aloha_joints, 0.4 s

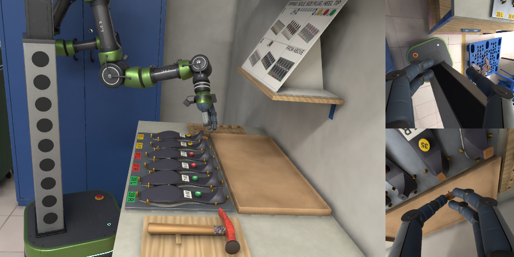R joints 34 6 101 -32 -94 -83, 459 -522 901, 35 -7 -93, 62 76 18, 4, tips 0 -12 144, 12 13 147, -12 4 145. L joints -15 -35 138 65 -99 90, 197 27 962, -3 -42 -91, -43 -81 39, 58, tips 0 39 146, 12 -37 147, -12 -37 147. Torso joints 684. Base. Camera -158 -1576 1321, 43 84 -33, 90 -42 9
[-0.267, -0.611, 2.406, 1.136, -1.730, 1.565, 0.46, 0.000, 0.039, 0.146, 0.012, -0.037, 0.147, -0.012, -0.037, 0.147, 0.592, 0.104, 1.769, -0.554, -1.633, -1.441, 0.03, 0.000, -0.012, 0.144, 0.012, 0.013, 0.147, -0.012, 0.004, 0.145, 0.684, 0.000, 0.000, 0.000]

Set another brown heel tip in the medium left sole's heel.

[-0.267, -0.611, 2.406, 1.136, -1.730, 1.566, 0.46, 0.000, 0.039, 0.146, 0.012, -0.038, 0.147, -0.012, -0.037, 0.147, 0.811, 0.134, 1.708, -0.493, -1.489, -1.616, 0.00, 0.000, -0.009, 0.143, 0.012, 0.007, 0.144, -0.012, 0.003, 0.144, 0.684, 0.000, 0.000, 0.000]
